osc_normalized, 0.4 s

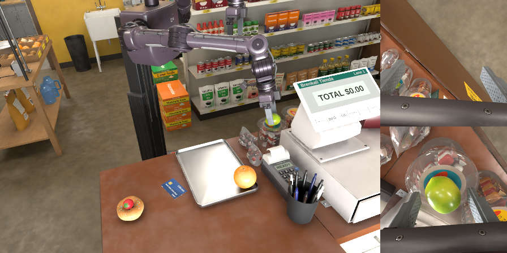R 733 -250 124, 26 2 -97, -8 100 0, 66. L 509 -61 370, 0 0 -100, 0 100 0, 110. Camera 900 -1173 698, -42 72 -55, 88 46 -8

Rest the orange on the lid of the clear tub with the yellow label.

[-0.170, -0.278, 0.280, -0.007, -0.092, -0.041, -0.83, -0.001, 0.002, 0.001, 0.000, 0.000, 0.000, -1.00]
